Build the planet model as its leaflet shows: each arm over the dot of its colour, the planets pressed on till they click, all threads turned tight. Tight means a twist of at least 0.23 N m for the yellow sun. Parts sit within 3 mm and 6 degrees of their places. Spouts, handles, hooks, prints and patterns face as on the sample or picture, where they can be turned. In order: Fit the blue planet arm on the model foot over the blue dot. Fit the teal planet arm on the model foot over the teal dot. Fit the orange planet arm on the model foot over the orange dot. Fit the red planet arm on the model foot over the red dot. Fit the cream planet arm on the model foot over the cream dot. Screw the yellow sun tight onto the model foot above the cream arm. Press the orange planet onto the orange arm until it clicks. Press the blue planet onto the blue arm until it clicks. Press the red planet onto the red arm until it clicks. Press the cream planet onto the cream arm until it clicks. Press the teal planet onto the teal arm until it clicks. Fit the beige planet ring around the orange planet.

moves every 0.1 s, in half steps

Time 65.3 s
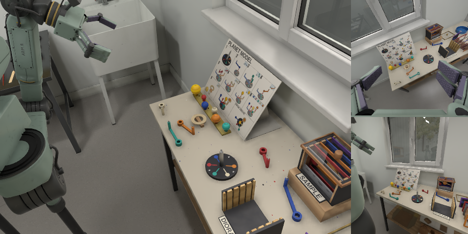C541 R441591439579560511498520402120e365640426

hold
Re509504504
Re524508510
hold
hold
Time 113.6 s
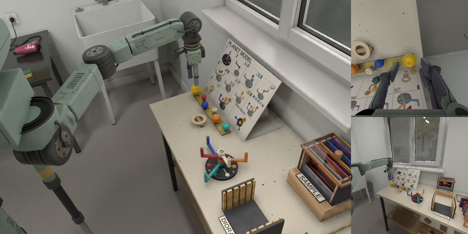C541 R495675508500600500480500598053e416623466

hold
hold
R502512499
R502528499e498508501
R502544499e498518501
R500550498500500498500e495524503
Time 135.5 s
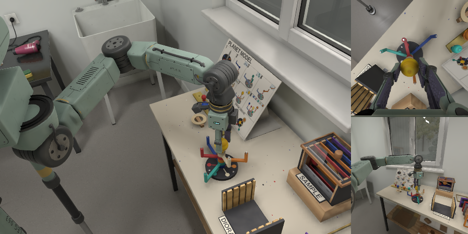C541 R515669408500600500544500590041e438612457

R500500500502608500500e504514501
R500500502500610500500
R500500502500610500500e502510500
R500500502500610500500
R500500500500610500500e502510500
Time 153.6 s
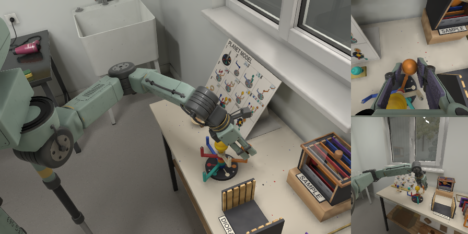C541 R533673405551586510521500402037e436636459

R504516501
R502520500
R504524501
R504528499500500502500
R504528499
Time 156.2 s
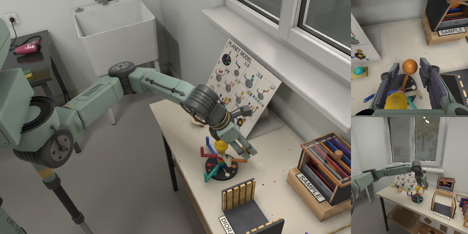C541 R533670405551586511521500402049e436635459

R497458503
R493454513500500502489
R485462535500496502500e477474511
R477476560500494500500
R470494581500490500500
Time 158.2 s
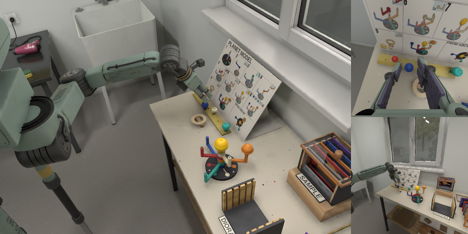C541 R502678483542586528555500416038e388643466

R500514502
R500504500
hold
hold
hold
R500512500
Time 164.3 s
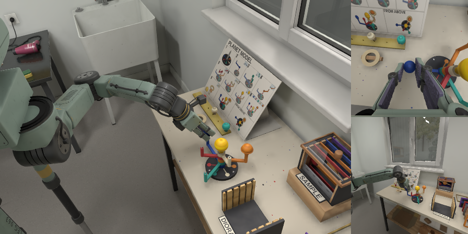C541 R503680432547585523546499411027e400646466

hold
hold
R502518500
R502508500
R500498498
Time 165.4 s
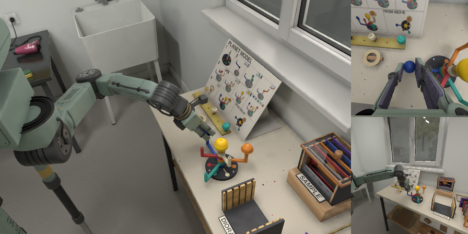C541 R503679432545586524546501411027e402645466

R500504502
hold
R498502500500500498511
R498498500500500500500
hold
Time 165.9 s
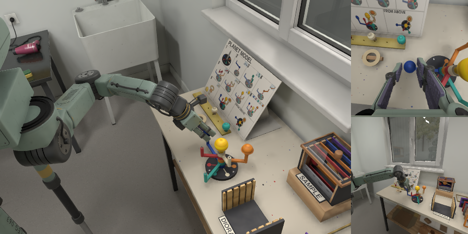C541 R503679432545586523546500411039e401645466

R500496500
R500494500
R500482500
R500468500
R500458508
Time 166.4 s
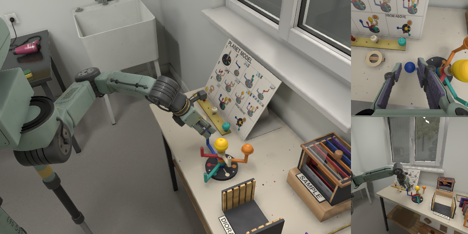C541 R503674432545586523546500411039e402643466

R500458518500500500492
R500466543
R498478567500502500500
R497492590
R498504602500502500500e453506497
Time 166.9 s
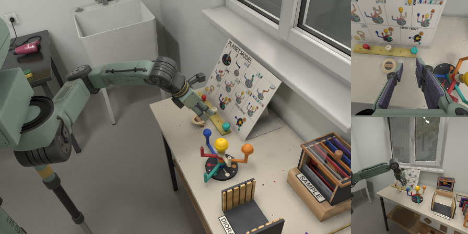C541 R502668448545586523545500411031e395640467

R497512613500502500500e456506495
R498516611500504500500e464508495
R498518611e472510495
R498522611500504500500
R496524608
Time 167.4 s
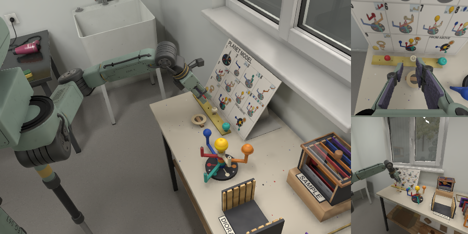C541 R502673480546587520542499409031e387643465

R496526610502502500500
R497528598
R499530578
R499530545
R500528518500502498500
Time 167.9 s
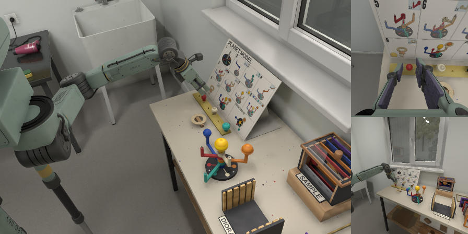C541 R502680498546587520541500409031e388646465

R501516502
hold
R500500498
hold
hold
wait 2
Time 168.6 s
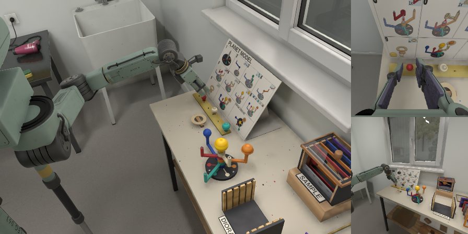C541 R502682498546586520540500409031e387648465

R500510498e500494502
R500522498501498502500e500502500
R500532500e501516496
R502538500e499518496
R500534500
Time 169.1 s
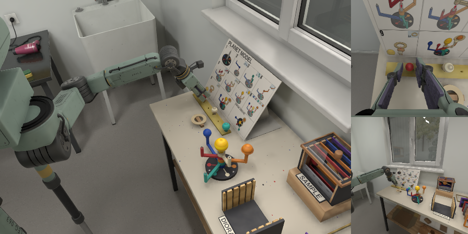C541 R502689497545587521541500409031e387650464

R500522500500500500480
R500510500
R500506500
hold
hold
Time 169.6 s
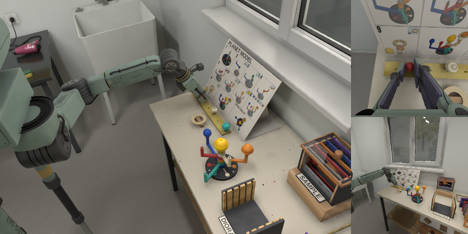C541 R502691498545587521541501409021e387651464

R500488500
R499474496
R500460475
R502458451500502500500
R502458424
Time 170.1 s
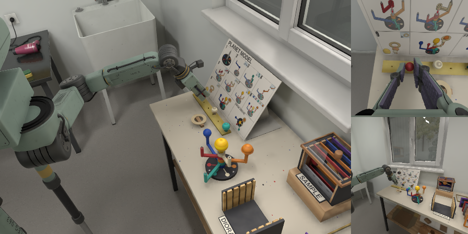C541 R502683490545587521541501409020e386648464

R501460405498504500500
R500464397500504500500e495484503
R501466395500504500500
R504466392500504502500
R503468394498506501500
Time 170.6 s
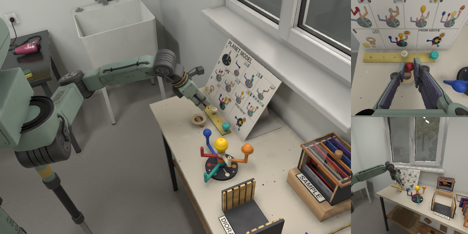C541 R502673463546587520538501407020e387644465

R504468392
R502468391498504500500
R502468391500504500500e544474507
R501470393500506500500e546470507
R501470393
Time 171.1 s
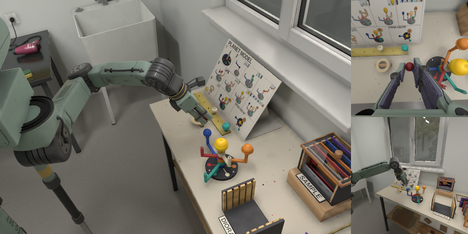C541 R502665434547586518534501406020e397639467

R501472393498504500500
R501480402498504501500
R502488414
R502500443500502500500
R501508469
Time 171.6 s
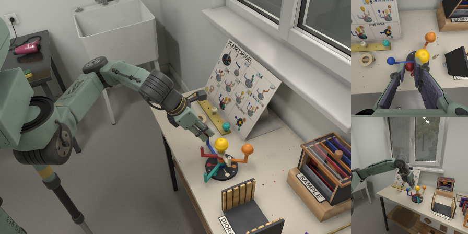C541 R502662413547587516532501405020e413633466

R500508490
hold
hold
R500500500
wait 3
R491502496
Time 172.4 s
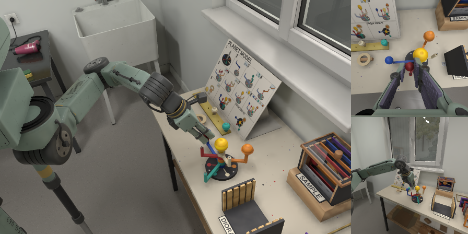C541 R502662412547587516532500405020e414634466

R483504492
R480508489
R482514489
R489518495500500502500
R493520496
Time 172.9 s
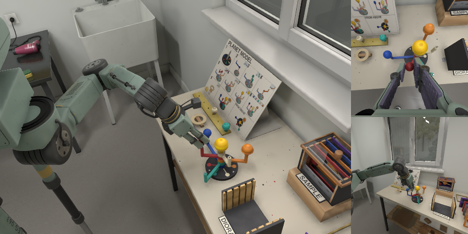C541 R498665410547587516531500405020e412636466

R496516499
R500510500
R500508500
R500510500
R500510500
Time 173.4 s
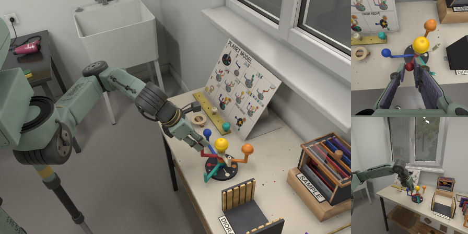C541 R497669410547587516532500405020e411637466

R500510500
hold
hold
hold
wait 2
R502502499
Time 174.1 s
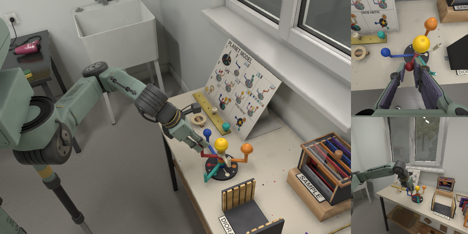C541 R497669410547587516532500405020e411638466

hold
hold
hold
hold
R500510500
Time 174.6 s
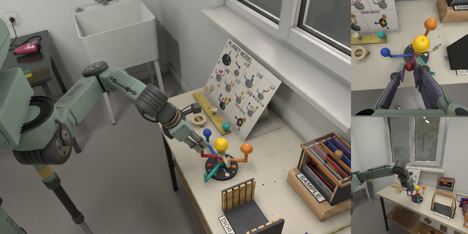C541 R497669410547587516532501405020e411638466

R500520500
R500524500
R500528500
R502530500
R502532499
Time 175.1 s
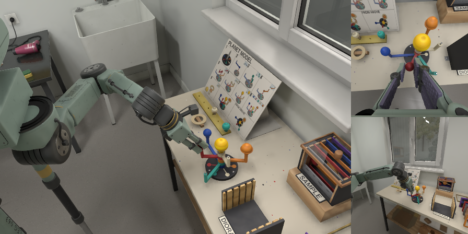C541 R497671410549585516532500405020e409640466

hold
hold
R506520499
R507508498
R509498498
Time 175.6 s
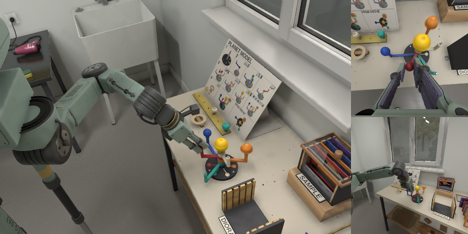C541 R497670410547586517532501405020e410639466

R509490498
R507490498
hold
hold
hold
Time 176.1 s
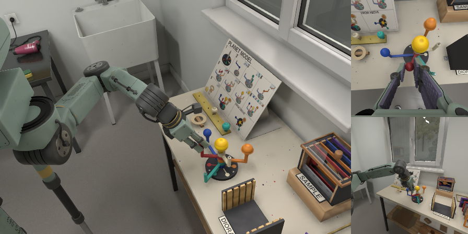C541 R498669409546587516532501405020e412638466

R500500502
R500504502
hold
R500502500500500500511
R500500500
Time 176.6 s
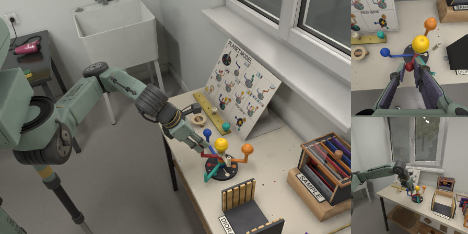C541 R498669409547587516531500405024e411638466

R500498500
R500496500
R500494500
R500482500e501484502
R500468502
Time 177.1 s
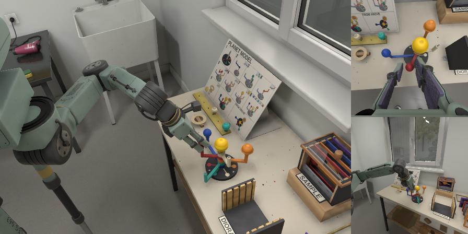C541 R497666410547587516531500405031e412637466

R502460511
R506462524500498500503
R510476550500496502500
R517492574499494504500
R521508592497494505500
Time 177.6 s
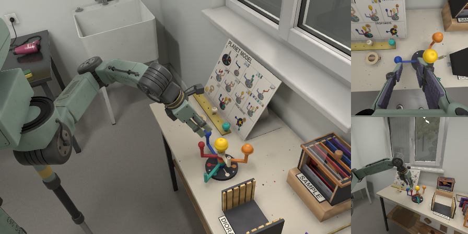C541 R500660422545588517534500406034e408634467

R522518604497492505500
R523526609497490505500e465514502
R521530606499490506500
R523532607499490506500
R524534605499492504500
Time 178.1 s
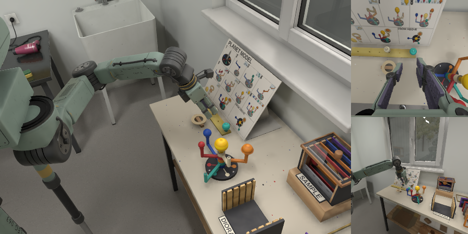C541 R507668450538591517542500409034e401637467

R523536607499490504500
R520536602499490504500
R520540594499492504500e513504499
R518542578499496504500
R511536548
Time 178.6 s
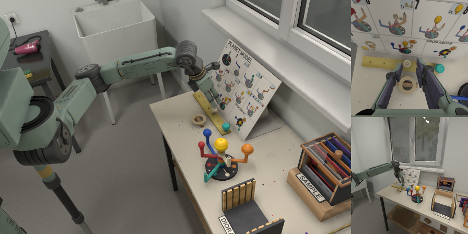C541 R512678474533593517547500412034e403640467

R505530520
R501516502502498499500
R500506498
hold
hold
hold
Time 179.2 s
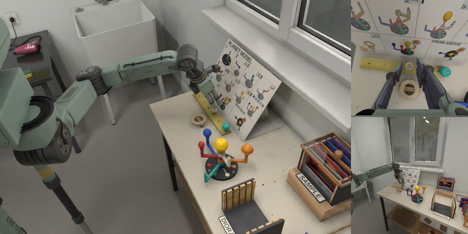C541 R512681475533592518548500412034e403642466

R500510500
R500522500
R500534500
R500538500
R500532500
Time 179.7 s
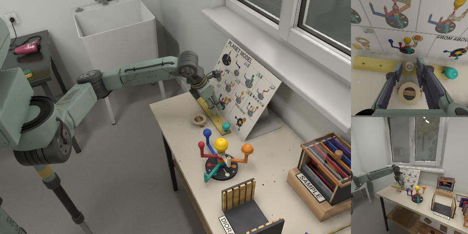C541 R512688475533592518548500412034e403645466

R500522500500502500480
R500514500
R500508500
hold
hold
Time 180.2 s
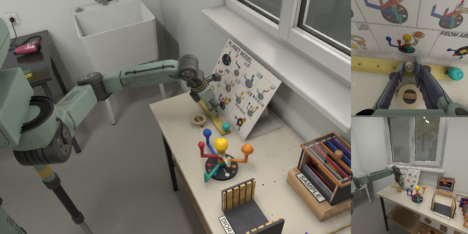C541 R512690475533593518547500412024e402647465

hold
hold
R500486500
R499470496
R499458477500502500500
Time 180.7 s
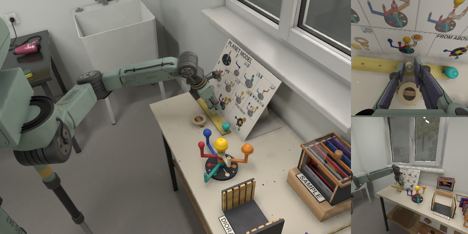C541 R512686474534592518547500412023e402646466

R501456455500506500500
R503450431500516502500e511470505
R502446414499524504500e513466505
R502448406499530504500e516470504
R501452403497530503500
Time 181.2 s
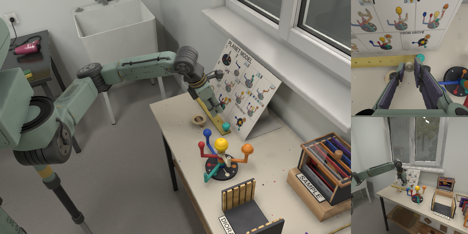C541 R512673454535593512530501405023e405639467

R502452400498532501500
R502452400498532501500
R503454404498530501500
R503456404498530501500e533474498
R502454400500532500500
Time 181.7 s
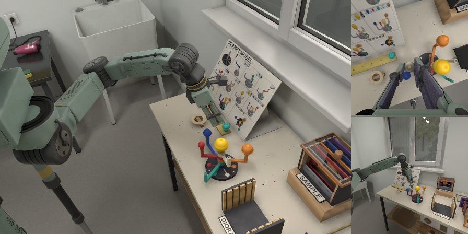C541 R513661428536593501502500400023e413633466

R502456400500530498500
R502462398499530498500
R503472404499528498500
R502488414499524498500e540488489
R501504428499520498500
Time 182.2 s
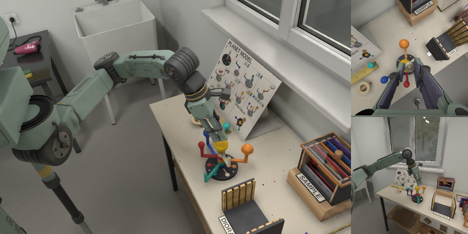C541 R513654403537593492478500403023e425629463

R500524449499514498500
R500536465498508500500
R502534484498504500500
R499526494500502500500
R500514500
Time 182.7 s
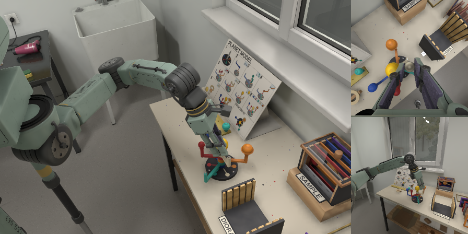C541 R513661396537592489472500404023e428633462

hold
R500500502
hold
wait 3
R508500500
R516502500
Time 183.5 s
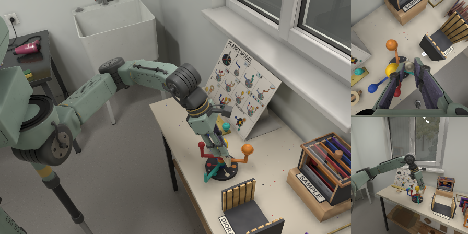C541 R514661396536592489472500404023e429633462

R522504501
R522504501502500499500
R516504500
R509506498
R504506499
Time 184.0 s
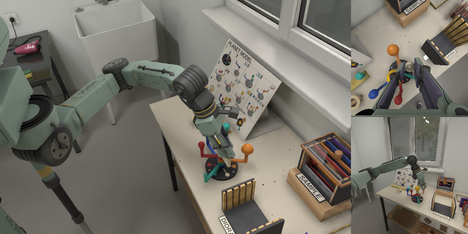C541 R518663396537592490472501404023e432633461

R502508500
R500508500
R500510500
R500510500
R500510502
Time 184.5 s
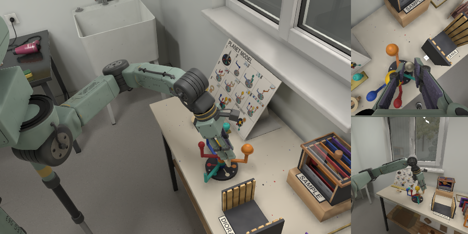C541 R518665396537592490472501404023e432635461

hold
hold
R498502500
hold
hold
hold
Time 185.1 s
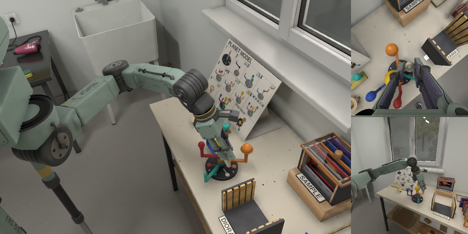C541 R518665396537592490472501404023e431635461

R502510499
R503520497
R505524497
R503528497
R503530497
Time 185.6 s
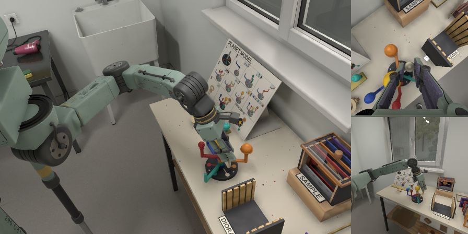C541 R519667396538592491472502404023e432636461

R502532499
R502532499
hold
hold
R500520502
R499508504
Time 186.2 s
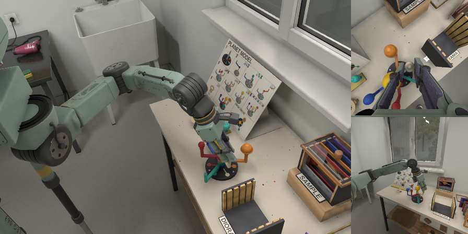C541 R519667395539591490472502404023e431637461

R496498507
R496490507
R498490508
hold
hold
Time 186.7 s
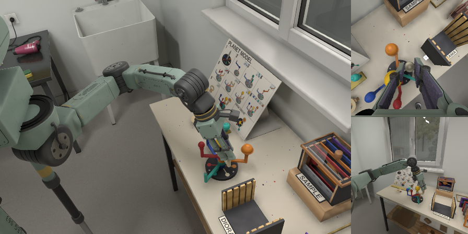C541 R518666396537592489472499404023e431636461

hold
R499498504
hold
hold
R501500504504500501511
R501498504
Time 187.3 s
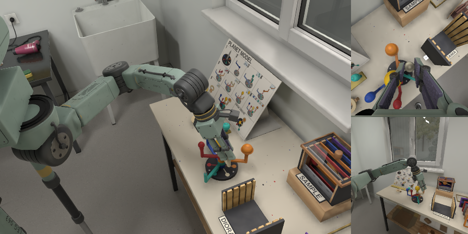C541 R518666397537592489472500404024e431636461

R500496502
R500496500e500488502
R500494498
R500482500
R500466500
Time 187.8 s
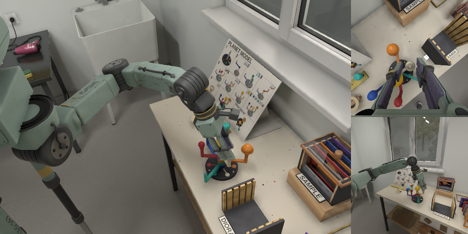C541 R518664397537593490472501404034e432633461

R501454504500498500500
R502448511500494500505
R502456525500490498500
R502472542500486498500
R502494558500482498500e468498513
